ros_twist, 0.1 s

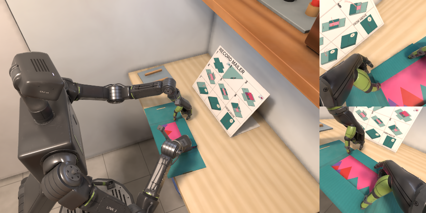R 526 -44 25, -6 37 -93, 98 22 2, 79, tips 15 -19 120, 17 107 123, 6 43 74, -10 40 66, -22 39 60. L 607 102 32, -23 -14 -96, -97 13 21, 37, tips 15 -11 125, 15 -83 126, 6 -44 75, -10 -40 66, -22 -39 60. Base. Camera 226 -638 1062, 22 63 -75, 94 -34 -1

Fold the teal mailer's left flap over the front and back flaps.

right_twist: {linear: {x: 0.000, y: 0.000, z: 0.000}, angular: {x: 0.00, y: 0.00, z: 0.00}}
right_gripper: {position: 0.079}
right_thumb: {thumb_x: 0.000, thumb_y: 0.000, thumb_z: 0.000}
right_index: {index_x: 0.000, index_y: 0.000, index_z: 0.000}
right_middle: {middle_x: 0.000, middle_y: 0.000, middle_z: 0.000}
right_ring: {ring_x: 0.000, ring_y: 0.000, ring_z: 0.000}
right_little: {little_x: 0.000, little_y: 0.000, little_z: 0.000}
left_twist: {linear: {x: -0.028, y: 0.006, z: -0.011}, angular: {x: 0.00, y: 0.00, z: 0.00}}
left_gripper: {position: 0.037}
left_thumb: {thumb_x: 0.000, thumb_y: 0.000, thumb_z: 0.000}
left_index: {index_x: 0.000, index_y: 0.000, index_z: 0.000}
left_middle: {middle_x: 0.000, middle_y: 0.000, middle_z: 0.000}
left_ring: {ring_x: 0.000, ring_y: 0.000, ring_z: 0.000}
left_little: {little_x: 0.000, little_y: 0.000, little_z: 0.000}
cmd_vel: {linear: {x: 0.000, y: 0.000}, angular: {z: 0.00}}
